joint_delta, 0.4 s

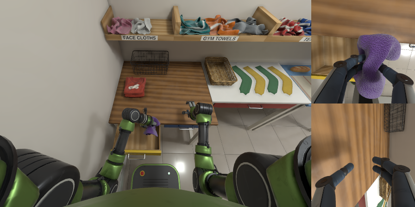R joints 8 -4 109 6 -95 -10, 560 -248 872, 78 9 -62, 62 -1 78, 43, tips 0 -31 146, 12 30 147, -12 30 147. L joints -17 -9 117 36 -89 108, 417 58 864, 14 0 -99, -2 -100 -1, 17, tips 0 33 144, 12 -2 147, -12 -1 146. Torso joints 647. Base. Head 0 57. Camera 102 0 1639, 54 0 -84, 0 -100 0

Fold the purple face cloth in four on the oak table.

R500500500500500500501t500500500i500500500m500500500 L469593407495517527485t500470490i500525486m500523486 B500500500 E500500
